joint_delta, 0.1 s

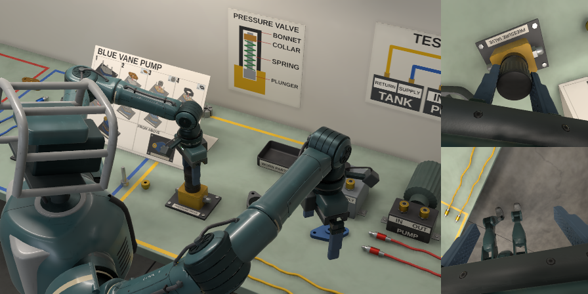R joints 137 27 -122 69 -49 99 -146, 504 -202 402, 0 0 -100, 0 -100 0, 110. L joints 114 77 -124 112 91 -79 -134, 388 383 104, -1 0 -100, -21 98 0, 42. Torso joints 421. Base. Camera 48 -1073 1363, 22 76 -61, 96 -29 -1

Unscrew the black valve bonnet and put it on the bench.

L482503520499499496808490 B500500500
